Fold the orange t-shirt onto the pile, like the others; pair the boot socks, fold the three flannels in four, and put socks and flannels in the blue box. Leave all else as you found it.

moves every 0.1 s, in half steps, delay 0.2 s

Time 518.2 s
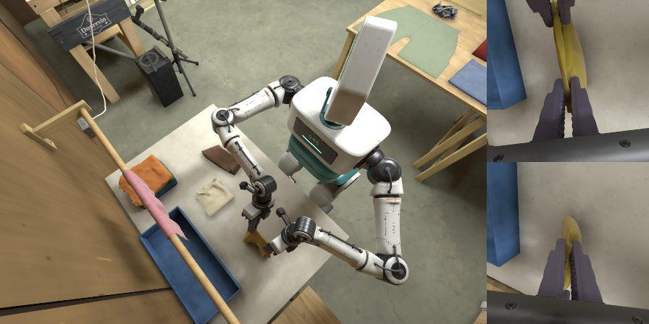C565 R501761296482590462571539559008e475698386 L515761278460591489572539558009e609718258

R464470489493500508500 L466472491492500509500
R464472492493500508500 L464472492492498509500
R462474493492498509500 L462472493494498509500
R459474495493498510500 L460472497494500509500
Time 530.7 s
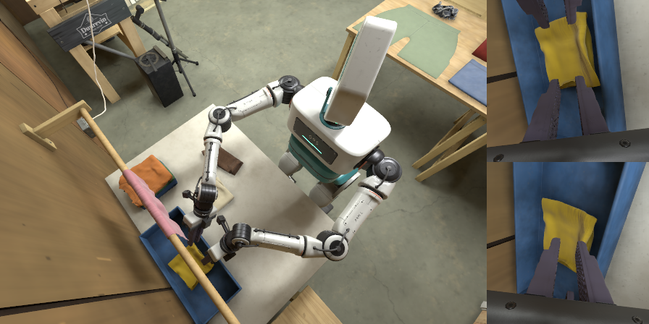C565 R441759284468580450562558553022e471702392 L456759267446581476563558552022e566717276

L500496500
hold
hold
R502500506 L503500508502500499500
R505500516500500497503 L505500516502500496504
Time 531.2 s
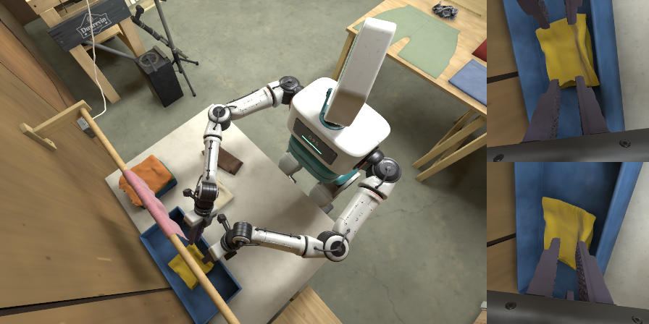C565 R442758285468580450562558553022e471701393 L457758267446581476563558553022e567717275

R507500530504500495500 L508500531504500495500
R512500543505500494507 L511500544506500495507
R515500554507500492500 L516502555508500494500
R515500561507500490510 L517502562507500492504e490492507
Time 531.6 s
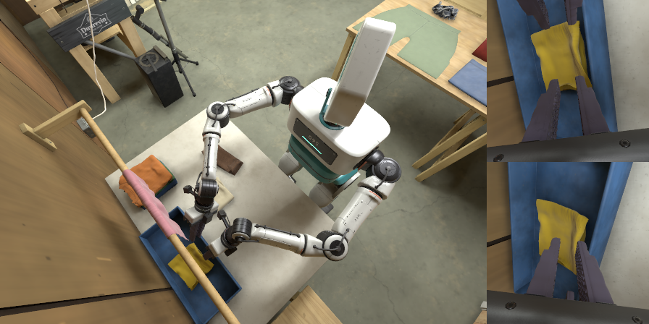C565 R443758288470582451563556554022e470701396 L458758271448582478564555553022e566716276

R515502564507498490500 L516500565508500491500
R518502564507498490504 L517500562508500491503
R517504562507500490500 L517504562508500491500
R515502561507500490503 L515502564508500491504
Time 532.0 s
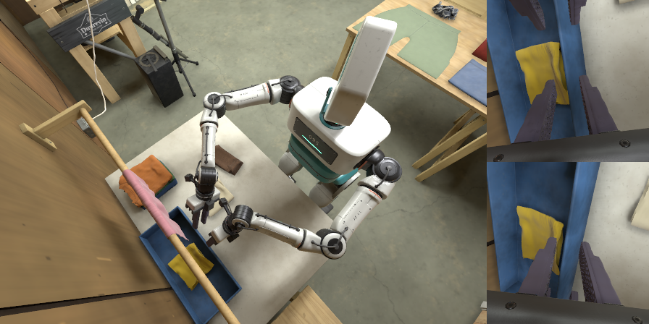C565 R446758301475585454566549557032e466699407 L461758284452586482566549557033e565716277

R515502561508500491500 L515502564508500491500
R515502561508500491500 L515502564508500491500
R515504561509500488500 L515504561510500490500
R515506561509500488504 L514506559510500490504
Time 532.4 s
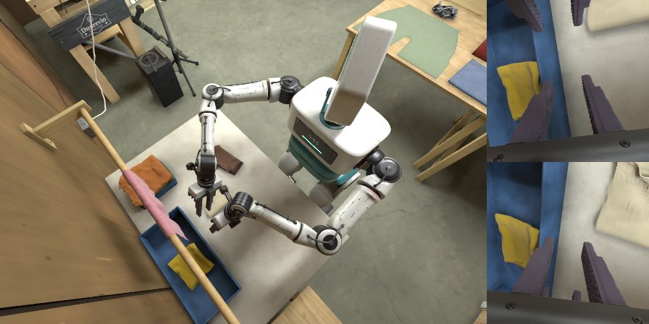C565 R450759314481589459569542559039e463699417 L464758298457590488569541559040e561716280

R515510561509498488500e499496538 L514512559510500490500
R514516559509498488500e500498540 L513516560510502490500
R513520558509500488500 L513520560510500490500
R516524558509500488504 L514522559510500490504
